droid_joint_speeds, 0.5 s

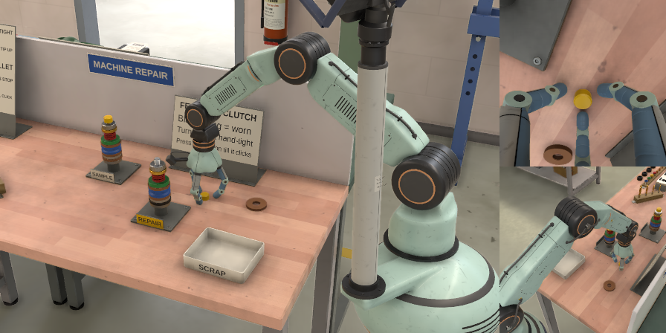R joints -25 48 80 -3 47 82, 529 258 14, 0 1 -100, 57 -82 0, 46, tips 0 -32 146, 26 15 146, -26 15 146. Torso joints 308. Base. Camera -838 962 1000, 73 -46 -50, -52 -85 1

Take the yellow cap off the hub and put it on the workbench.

[0.00, 0.00, 0.00, 0.00, 0.00, 0.00, 0.79, 0.000, 0.030, -0.008, -0.037, -0.021, -0.013, 0.037, -0.022, -0.011, 0.000, 0.000, 0.000, 0.000]
